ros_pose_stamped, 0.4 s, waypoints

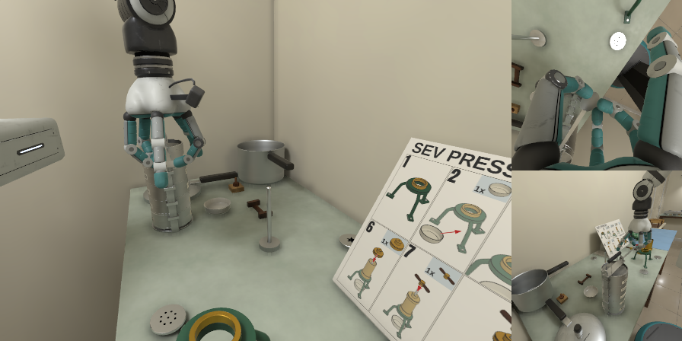R 363 161 228, 0 -6 -100, -100 9 0, 18, tips 0 -23 133, 100 -33 138, 5 7 133, -11 16 132, -100 -33 138. Base. Camera 505 -295 373, 3 94 -33, 100 -4 -2
pose: {position: {x: 0.3630, y: 0.1614, z: 0.2284}, orientation: {x: 0.674, y: -0.738, z: 0.022, w: 0.021}}
gripper: {position: 0.0180}
thumb: {thumb_x: 0.0000, thumb_y: -0.0230, thumb_z: 0.1327}
index: {index_x: 0.1004, index_y: -0.0327, index_z: 0.1382}
middle: {middle_x: 0.0047, middle_y: 0.0070, middle_z: 0.1331}
ring: {ring_x: -0.0108, ring_y: 0.0163, ring_z: 0.1320}
little: {little_x: -0.1003, little_y: -0.0327, little_z: 0.1380}
base: {forward: 0.0000, left: 0.0000, turn_left: 0.000}

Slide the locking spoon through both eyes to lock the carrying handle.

pose: {position: {x: 0.3371, y: 0.2317, z: 0.2286}, orientation: {x: 0.677, y: -0.735, z: 0.022, w: 0.022}}
gripper: {position: 0.0034}
thumb: {thumb_x: 0.0000, thumb_y: -0.0196, thumb_z: 0.1303}
index: {index_x: 0.1005, index_y: -0.0326, index_z: 0.1381}
middle: {middle_x: 0.0042, middle_y: 0.0046, middle_z: 0.1319}
ring: {ring_x: -0.0101, ring_y: 0.0141, ring_z: 0.1302}
little: {little_x: -0.1003, little_y: -0.0328, little_z: 0.1380}
base: {forward: 0.0000, left: 0.0001, turn_left: 0.000}
